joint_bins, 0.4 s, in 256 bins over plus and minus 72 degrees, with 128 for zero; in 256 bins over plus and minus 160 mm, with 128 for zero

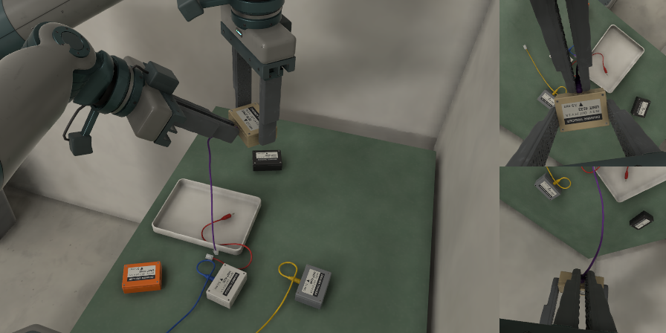R joints 111 -10 -91 94 -117 62 -107, 559 344 331, 54 54 -65, -71 71 0, 8. L joints 115 53 -93 92 106 -107 86, 593 378 333, 0 0 -100, -70 71 0, 70. Torso joints 708. Camera 756 -126 758, -23 67 -70, 95 32 0

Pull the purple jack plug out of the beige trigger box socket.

129 131 129 136 127 130 133 0 128 128 128 128 128 128 128 118 128
